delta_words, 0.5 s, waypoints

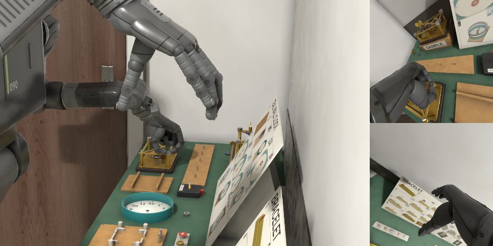R -19 186 715, 0 100 0, 99 0 -13, 96, tips 15 -12 123, 21 106 124, 4 106 125, -13 107 122, -28 104 102. L -39 567 1581, 0 100 0, -87 0 -50, 2, tips 18 -35 106, 18 -59 108, 7 -44 69, -9 -40 61, -21 -39 56. Base. Camera 621, 1 28 96, 100 -2 0

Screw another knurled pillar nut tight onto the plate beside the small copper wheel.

R right 0t500500500 L right 1 down 1 cw 47 close 2t502481489i504518489m500500495r499499496l500500497 B500500500
